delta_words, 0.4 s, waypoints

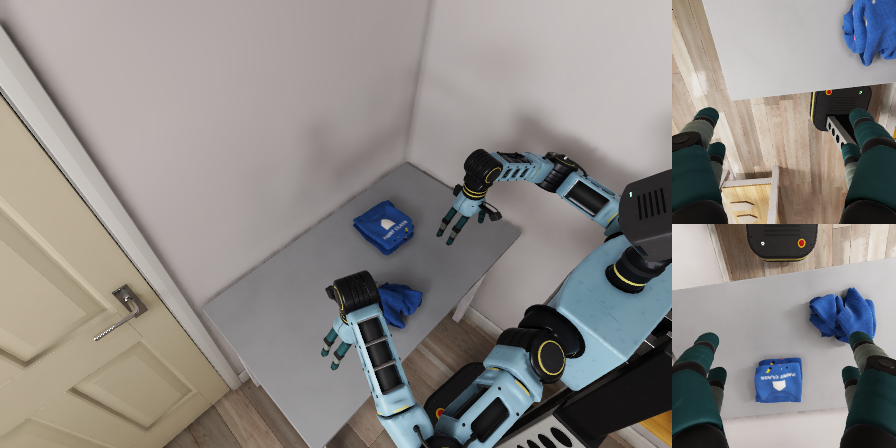R 345 809 674, 0 100 0, -81 0 -59, 112, tips 19 -66 131, 19 66 131, -19 66 131, -19 -66 131. L 26 812 337, 0 100 0, 81 0 59, 112, tips 19 66 131, 19 -66 131, -19 -66 131, -19 66 131. Base. Camera 1146, -1 76 65, 100 2 0

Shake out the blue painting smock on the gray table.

R left 1 near 2 tipaway 0 L left 1 down 1 near 2 tipaway 0 B547598539
